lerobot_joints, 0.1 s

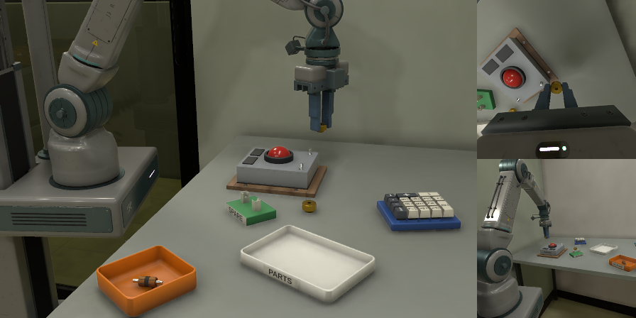R joints 13 25 12 95 -6 61 -134, 576 -34 98, 1 0 -100, 70 71 0, 23. Torso joints 335. Camera 511 -1092 396, -9 94 -33, 100 9 -3
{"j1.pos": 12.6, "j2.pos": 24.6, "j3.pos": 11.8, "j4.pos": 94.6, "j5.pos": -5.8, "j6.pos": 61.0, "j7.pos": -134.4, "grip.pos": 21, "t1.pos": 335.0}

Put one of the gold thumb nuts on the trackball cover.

{"j1.pos": 17.2, "j2.pos": 22.8, "j3.pos": 14.5, "j4.pos": 96.7, "j5.pos": -6.4, "j6.pos": 60.9, "j7.pos": -159.6, "grip.pos": 13, "t1.pos": 335.1}
